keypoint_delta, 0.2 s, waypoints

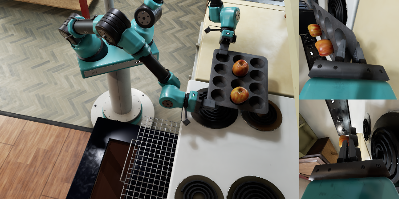R 287 969 657, 97 -1 -23, 1 100 0, 3. L 386 970 980, -18 60 -78, 14 80 59, 21. Camera 1987, 1 82 58, 100 -2 0

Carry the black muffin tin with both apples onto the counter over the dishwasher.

R505502553500501504501492504 L504500550499489491505522515
